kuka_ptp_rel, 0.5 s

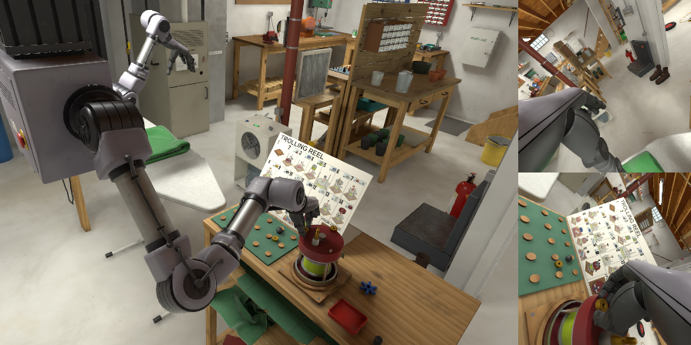R joints -6 46 120 38 -63 -16, 476 -419 161, 21 -27 -94, 84 54 4, 21, tips 16 29 123, 22 65 125, 5 64 124, -12 42 59, -27 39 53. L joints 53 27 97 28 -112 3, 592 424 415, 0 0 -100, -100 0 0, 96, tips 15 12 123, 26 -105 124, 5 -106 125, -16 -106 122, -40 -102 103. Torso joints 804. Base. Camera -188 -868 805, 61 61 -51, 73 -68 7

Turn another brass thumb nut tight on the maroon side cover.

R: PTP_REL {A1 -0.06, A2 5.56, A3 -2.25, A4 13.87, A5 3.77, A6 -13.01}
R: GRIP(2.6)
R: SET_thumb({thumb_x 0.2, thumb_y 15.1, thumb_z -2.8})
R: SET_index({index_x -1.0, index_y -8.1, index_z -1.9})
R: SET_middle({middle_x 0.0, middle_y -5.7, middle_z -0.7})
R: SET_ring({ring_x 0.3, ring_y -0.9, ring_z 4.5})
R: SET_little({little_x 0.5, little_y -0.9, little_z 4.5})
